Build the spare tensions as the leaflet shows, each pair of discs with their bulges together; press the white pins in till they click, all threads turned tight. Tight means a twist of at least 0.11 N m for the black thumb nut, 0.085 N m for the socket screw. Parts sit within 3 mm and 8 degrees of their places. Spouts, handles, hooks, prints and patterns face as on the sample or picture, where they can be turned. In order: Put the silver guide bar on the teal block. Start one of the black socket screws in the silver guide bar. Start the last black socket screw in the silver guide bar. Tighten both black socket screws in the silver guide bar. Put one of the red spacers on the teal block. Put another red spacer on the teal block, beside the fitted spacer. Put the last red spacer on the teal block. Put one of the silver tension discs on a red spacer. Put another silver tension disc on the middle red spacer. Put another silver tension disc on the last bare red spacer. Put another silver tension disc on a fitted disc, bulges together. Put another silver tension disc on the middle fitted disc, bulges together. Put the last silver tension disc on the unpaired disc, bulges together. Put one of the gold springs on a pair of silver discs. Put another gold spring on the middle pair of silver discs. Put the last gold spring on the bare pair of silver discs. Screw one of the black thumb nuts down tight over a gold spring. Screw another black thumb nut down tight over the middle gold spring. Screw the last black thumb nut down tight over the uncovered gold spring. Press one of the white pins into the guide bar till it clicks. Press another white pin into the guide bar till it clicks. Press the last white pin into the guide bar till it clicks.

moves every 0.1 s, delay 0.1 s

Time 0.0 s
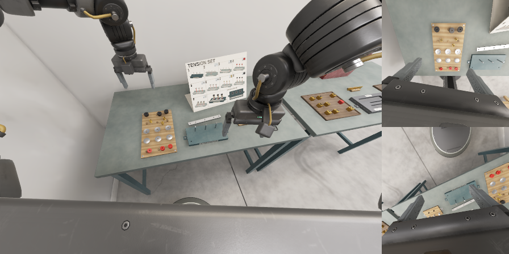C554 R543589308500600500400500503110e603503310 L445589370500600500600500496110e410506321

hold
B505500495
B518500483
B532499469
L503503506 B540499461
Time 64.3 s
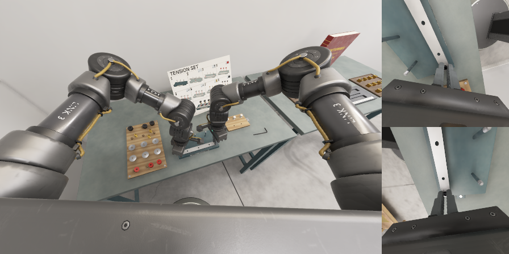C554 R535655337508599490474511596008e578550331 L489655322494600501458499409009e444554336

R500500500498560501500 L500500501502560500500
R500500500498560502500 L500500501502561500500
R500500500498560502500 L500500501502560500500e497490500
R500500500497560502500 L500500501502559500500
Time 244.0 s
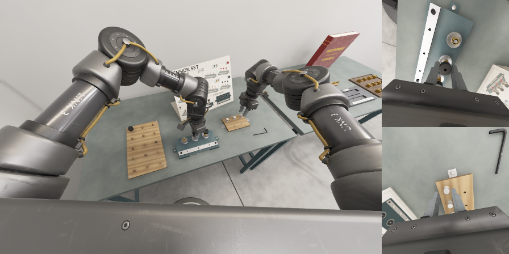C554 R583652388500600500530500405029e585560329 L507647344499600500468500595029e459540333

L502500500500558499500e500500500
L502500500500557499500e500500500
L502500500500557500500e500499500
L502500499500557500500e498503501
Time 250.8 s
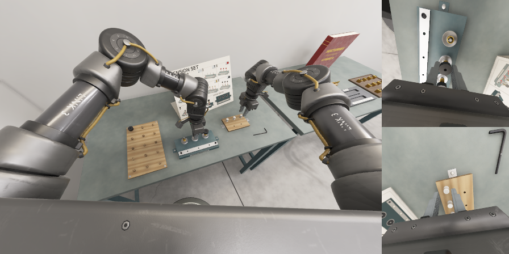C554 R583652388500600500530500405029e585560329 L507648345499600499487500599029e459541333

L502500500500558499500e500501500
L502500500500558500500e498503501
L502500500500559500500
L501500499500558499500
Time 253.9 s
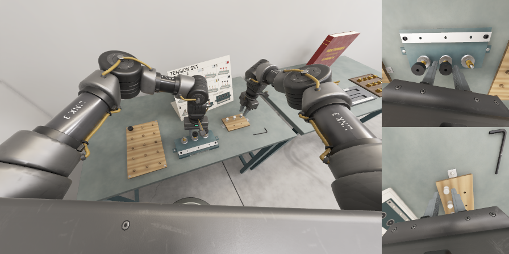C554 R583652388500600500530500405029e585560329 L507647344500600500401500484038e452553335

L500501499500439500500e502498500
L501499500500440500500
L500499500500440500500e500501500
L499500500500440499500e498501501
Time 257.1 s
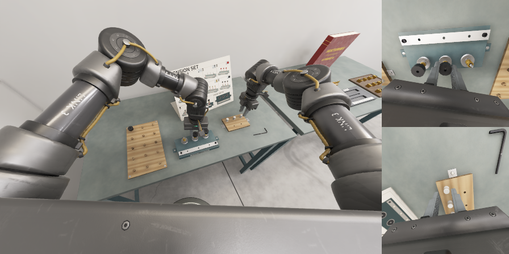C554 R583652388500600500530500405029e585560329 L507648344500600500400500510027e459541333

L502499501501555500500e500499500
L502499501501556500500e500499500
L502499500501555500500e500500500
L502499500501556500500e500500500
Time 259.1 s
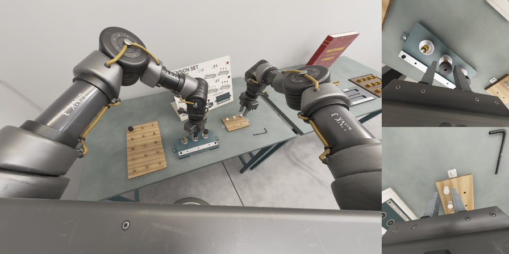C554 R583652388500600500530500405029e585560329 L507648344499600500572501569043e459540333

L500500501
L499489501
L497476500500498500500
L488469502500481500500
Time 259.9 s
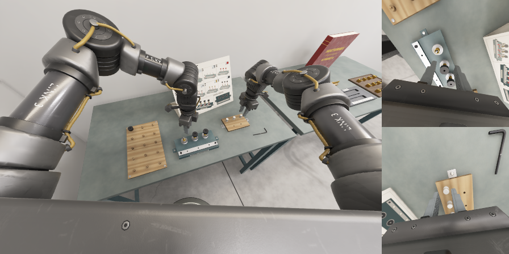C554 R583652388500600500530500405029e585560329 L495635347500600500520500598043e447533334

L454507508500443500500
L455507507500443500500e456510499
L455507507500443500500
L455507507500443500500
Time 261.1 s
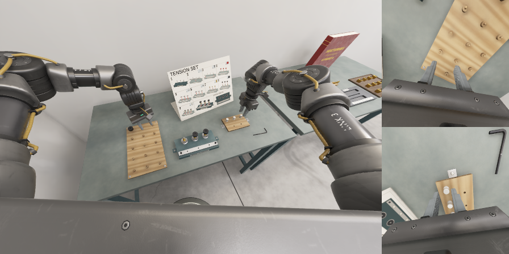C554 R583652388500600500530500405029e585560329 L438644357500600500425500434043e394549326

L455506508500443500500
L455507507500443500500e477507486
L456507508500445500500
L466512506500458500500
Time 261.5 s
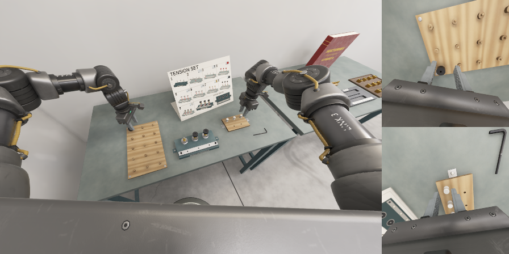C554 R583652388500600500530500405029e585560329 L419647360500600500499500400043e382553320

L480518503500476500500
L492515501500489501500
hold
hold
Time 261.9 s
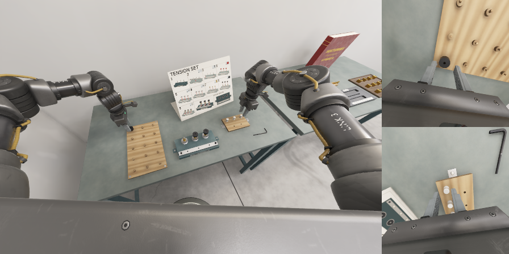C554 R583653388500600500530500405029e585560329 L411653361500600500532500405043e379558317

hold
hold
hold
L500508501500501499500
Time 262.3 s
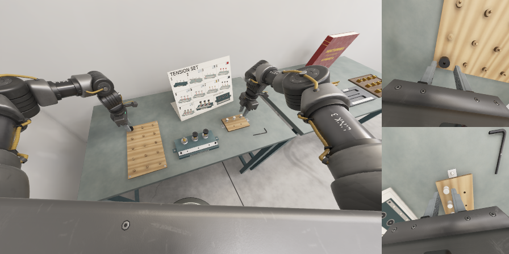C554 R583652388500600500530500405029e585560329 L411652361500600500531500405043e379558317

L501515502500502499500
L501517501
L501513500
L500507500
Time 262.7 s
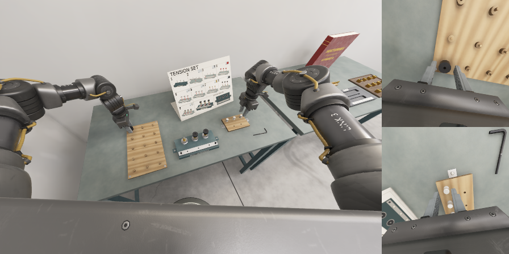C554 R583653388500600500530500405029e585560329 L411658362501600500529500404043e380561317

hold
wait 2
L500500500500500500460
L500500500500500500460
L500500499500500500460
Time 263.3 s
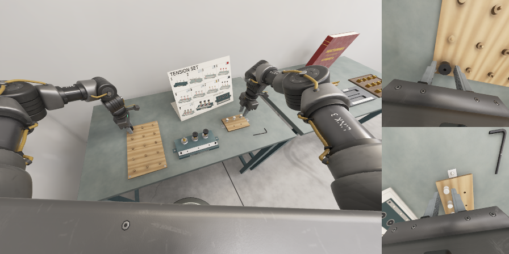C554 R583653388500600500530500405029e585560329 L411659362501600500530500404043e380562317

L500499499500500500461
hold
hold
L501492499
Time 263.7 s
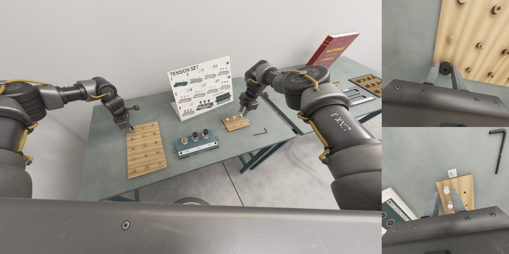C554 R583653388500600500530500405029e585560329 L411659362501600500529500404029e380562317

L504479498500498500500
L517472495500494500500
L534474491500489500500
L548481488500486500500e518487514
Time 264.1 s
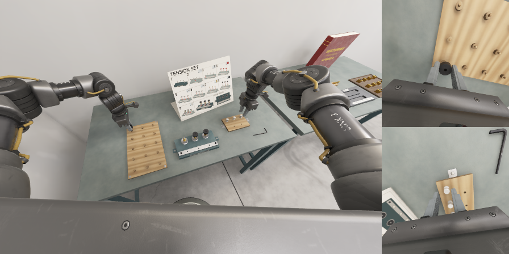C554 R583652388500600500530500405029e585560329 L414652361501600500533500406029e380559317

L553488487500484500500e525486518
L554493486499484500500e531486520
L555494485499484500500e535490520
L554493485500484500500e537489519
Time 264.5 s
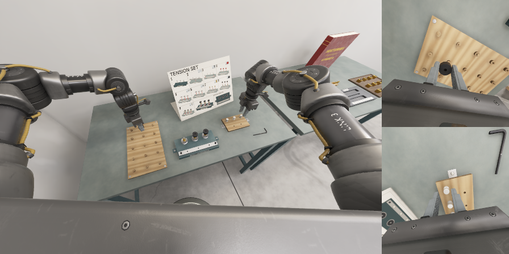C554 R583652388500600500530500405029e585560329 L435646355500600500553500415029e389553324

Re500501500 L554494485500484499500e538492517
Re500503500 L554494485500485499500e541495516
L555493485499485499500e544492514
L555493485499484500500e548492513
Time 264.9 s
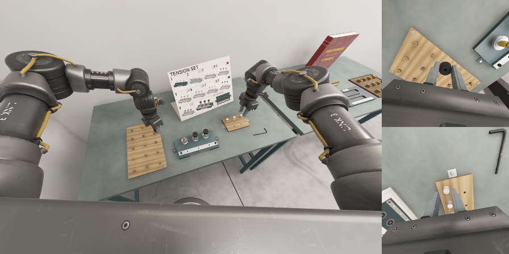C554 R583652388500600500530500405029e585561329 L458644349500600501571500429029e405550331

L555494485500484500500e547497511
L554494486500484500500e547501508
L550495487500485500500e546500505
L540498489500488499500e538495502
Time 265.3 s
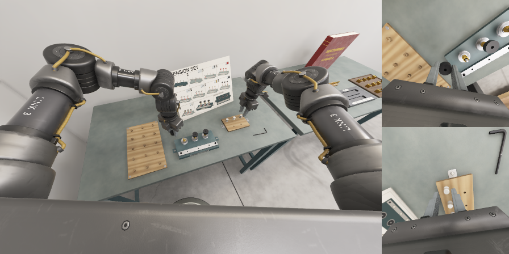C554 R583653388500600500530500405029e584561329 L480641343500600500585500447029e425549336

L523504493500494499500e524497500
L509509497500498499500e510502500
L502510500
L499507500
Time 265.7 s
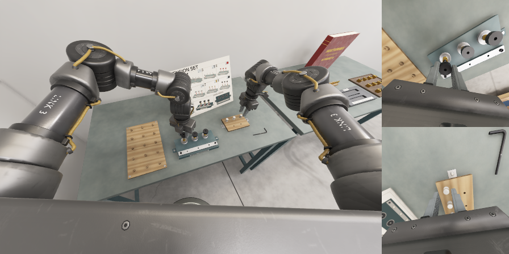C554 R583653388500600500530500405029e584561329 L492642340500600500590500457029e437548336

L499503500500500500500
hold
hold
hold
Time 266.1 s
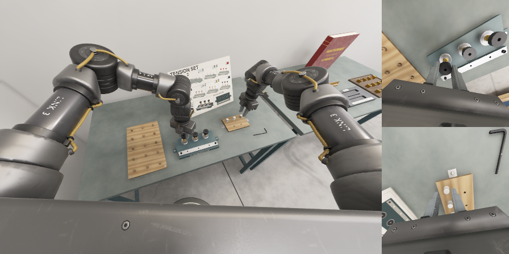C554 R583653388500600500530500405029e585561329 L492645340500600500590500457029e437549336

L500503500
L501505500
L501506500
L500506500
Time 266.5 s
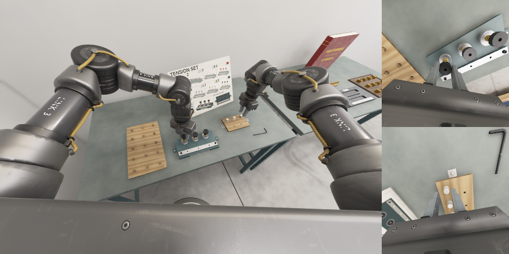C554 R583653388500600500530500405029e585561329 L492646340500600500590500457029e438550336

L500506500
hold
L500506500
hold
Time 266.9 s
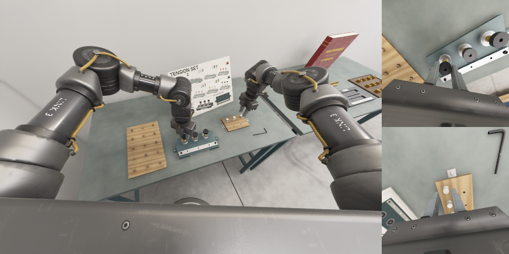C554 R583653388500600500530500405029e585561330 L492646341500600501590500457029e438551337

hold
hold
L501501500500523500500
L501501500500546500500
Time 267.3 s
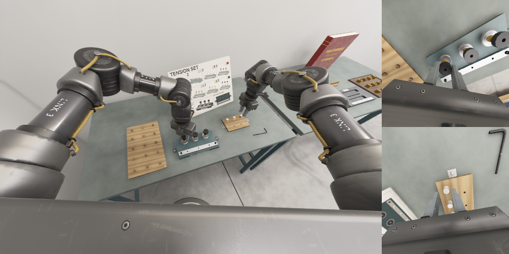C554 R583653388500600500530500405029e585561329 L492647340500600500590500457029e438551336

L501501500500556500500e505487500
L501501500500557500500
L501501500500558500500
L501501500500557500500e507488499
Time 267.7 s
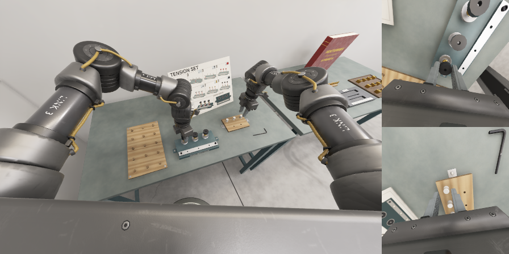C554 R583653388500600500530500405029e584561329 L492648340500600500538500408029e440548336

L501501500500557501500
L501501500500557501500
L500501500500558500500e509487498
L500501500500558500500
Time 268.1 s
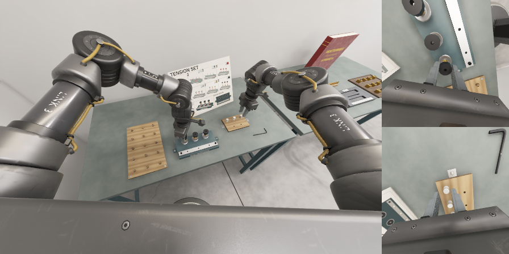C554 R583653388500600500530500405029e585561329 L492648340500600500458500409029e443542336

L500501500500558500500
L501501500500557500500e507493498
L501501501500557500500e505497499
L501500501500557500500e501501500
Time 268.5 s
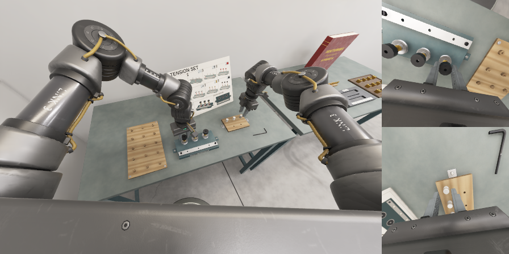C554 R583653388500600500530500405029e585561329 L492648340500600500404500471029e446537335

L501500501500557500500
L501500501500557500500e501502500
L501500501500558500500
L501500501500558500500e501502500
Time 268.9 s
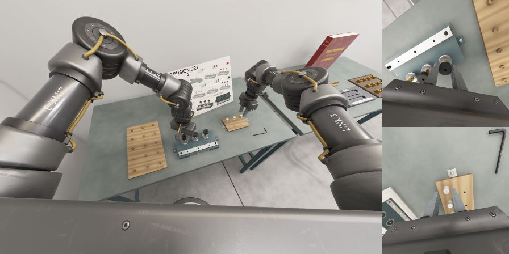C554 R583653388500600500530500405029e585561329 L492648340500600500414500550029e446537335

L501500501501557500500
L501500501501558500500e500501500
L501500501501557500500e500501500
L501500501501557500500e497504501
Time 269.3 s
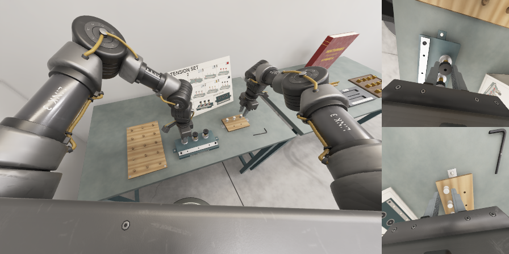C554 R583653388500600500530500405029e585561329 L492648340499600500480500598029e447536335

L501500501500557500500
L501500500500557500500e500500500
L501500500501557500500
L501499500500554500500
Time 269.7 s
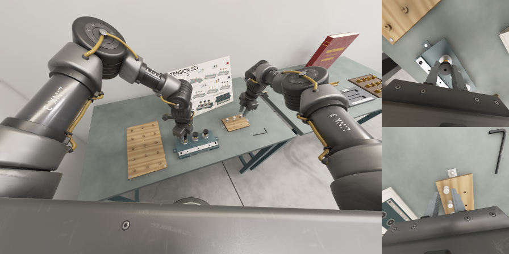C554 R583653388500600500530500405029e585561329 L492648340499600500558500581029e447537335

L501499500500534500500
hold
L501499500500502500500
hold
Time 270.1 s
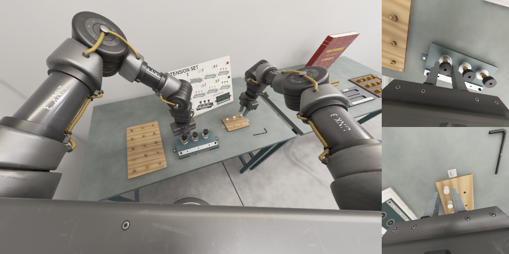C554 R583653388500600500530500405029e585561329 L492647340500600500591500542029e448534334

hold
L501499500500500500510
L501499500500500500508
hold
hold
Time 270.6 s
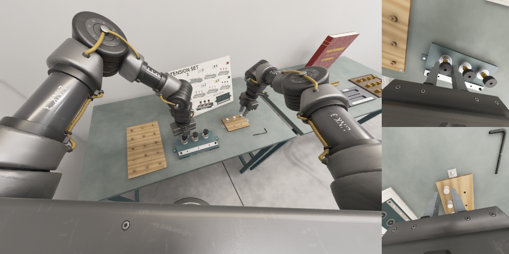C554 R583652388500600500530500405029e585561329 L492647340500600500591500541033e448534334

L500500500500495500500
L499500500500475500500
L499500500500453500500
L500500500500441500500
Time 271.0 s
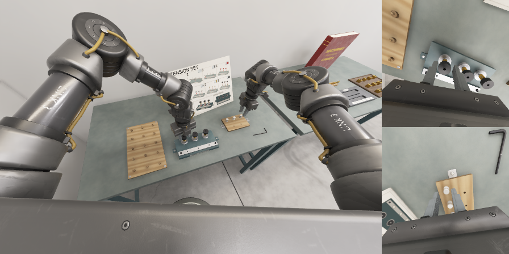C554 R583653388500600500530500405029e584561329 L492647340500600500584500554037e447535334

L500500500501439500500
L500501499501439500500
L500500500500438499500
L500500500500439499500
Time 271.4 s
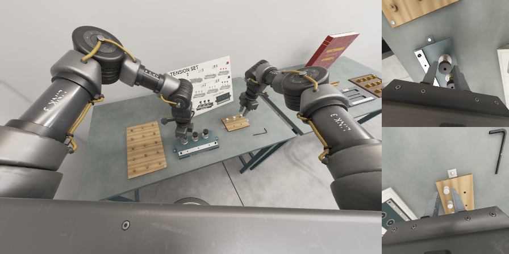C554 R583653388500600500530500405029e585561329 L492647340499600500513500599037e443542335

L499500500500439500500
L499500500500439500500
L500500500500440500500e495512500
L501500499500439500500
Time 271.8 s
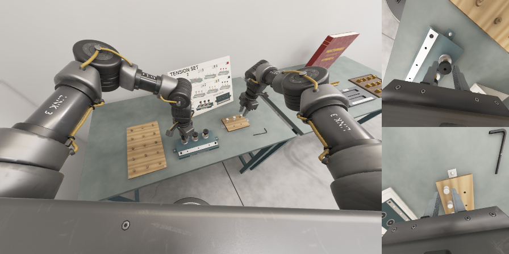C554 R583653388500600500530500405029e585561329 L492647340500600500431500572037e439548336

L501500499500438500500
L500500500500439500500
Re500501500 L499500501500439500500e500501500
L500500500500440500500
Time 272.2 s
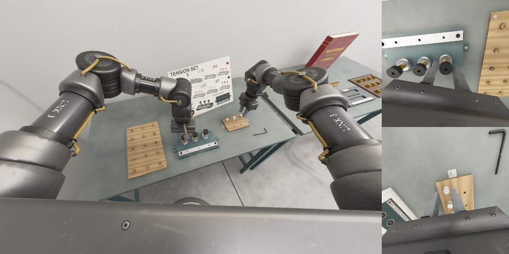C554 R583653388500600500530500405029e584561329 L492648340500600500400500492037e437554336

L500499499501439500500e502498501
L500500499500438500500e500499500
L500500500500438500500e501498500
L500500500500439500500e501500500
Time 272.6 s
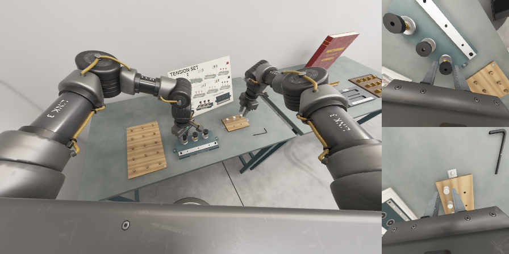C554 R583653388500600500530500405029e584561329 L492647340500600500443500418037e437553336

L500500500500440500500e500502500
L500500499500438500500e501499500
L500500499500442500500e500501500
L500499500500464500500
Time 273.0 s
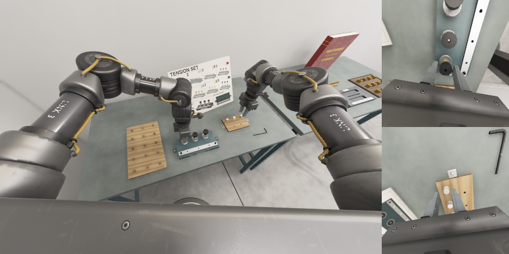C554 R583653388500600500530500405029e584562329 L492648340499600500528500404037e438554336

L499500500500486500500
L500499500
hold
L500500499500500500463
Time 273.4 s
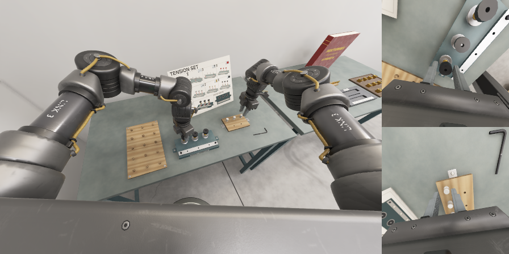C554 R583652388500600500530500405029e585561329 L492647340499600500558500418037e437553336

L500500500
hold
hold
hold
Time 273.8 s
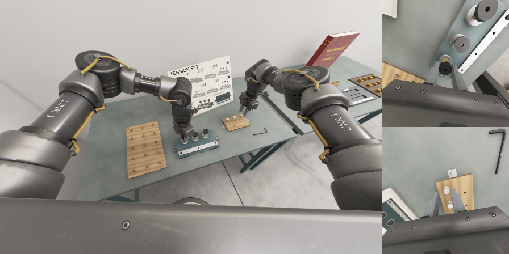C554 R583652388500600500530500405029e585561329 L492647340499600500558500418029e437553336

hold
L500500500500504500500
L500500500500524500500
L500500500500544500500e504488501
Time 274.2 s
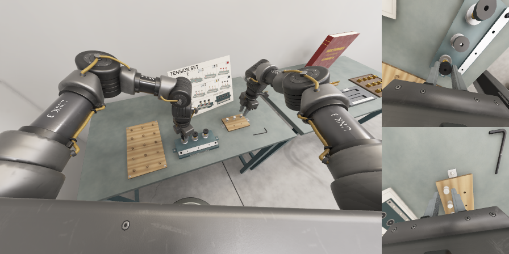C554 R583652388500600500530500405029e585561329 L492647340499600500553500415029e437553336

L500500500500555500500
L500500500500557500500
L500500500500557500500
L500500500500558500500e506487499
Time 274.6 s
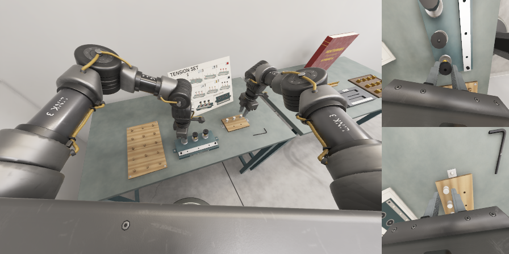C554 R583653388500600500530500405029e584562329 L492648340500600500478500403029e439550336

L500500500500557500500
L500500500500557500500e506487499
L500500501500557500500
L500500501501558500500e509486498
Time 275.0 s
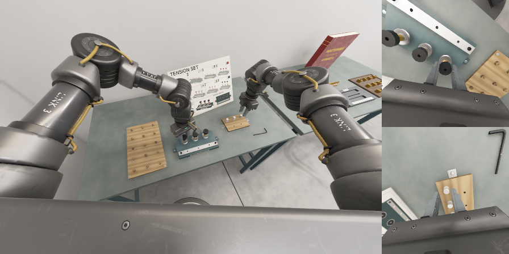C554 R583653388500600500530500405029e585561329 L492648340500600500413500451029e441544336

L501500501501557500500
L501500501501558500500
L501500501500558500500
L501500501501557500500e505495499
